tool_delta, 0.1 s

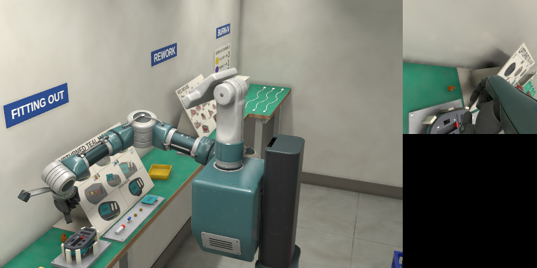R -403 748 1245, 19 98 9, -42 0 91, 11, tips 18 29 106, 17 66 108, 6 44 74, -10 40 66, -22 39 60. Base. Camera 1656, 0 35 94, 100 -1 0

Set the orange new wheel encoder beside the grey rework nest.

R503509503499499492501t500499500i500501500m500500500r500500500l501500500
